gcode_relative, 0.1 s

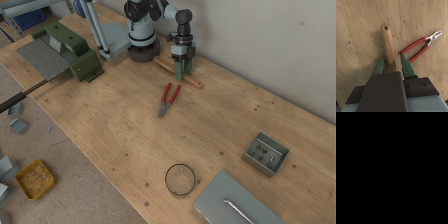R 263 -28 35, 27 -30 -91, -3 -95 31, 47. Camera 601 -478 596, -39 40 -83, 75 66 -3

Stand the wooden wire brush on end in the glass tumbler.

G91 G1 X0.4 Y0.0 Z-0.8 A0.0 B0.0 C0.0 S36.0
